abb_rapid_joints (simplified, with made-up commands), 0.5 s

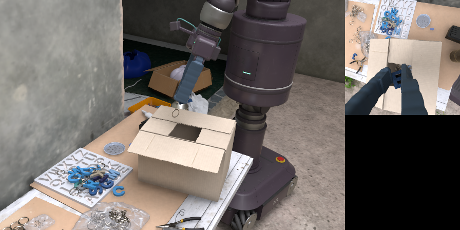R joints -53 11 37 20 89 -18 105, 609 111 286, 29 -16 -94, -74 -66 -11, 24. Torso joints 110. Camera 1238 695 689, -63 -61 -48, -72 69 5
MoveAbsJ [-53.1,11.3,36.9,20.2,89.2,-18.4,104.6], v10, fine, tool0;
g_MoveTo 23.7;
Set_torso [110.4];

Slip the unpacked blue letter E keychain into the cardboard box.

MoveAbsJ [-53.8,15.1,28.3,17.6,116.6,-18.8,108.7], v80, fine, tool0;
g_MoveTo 16.1;
Set_torso [111.2];
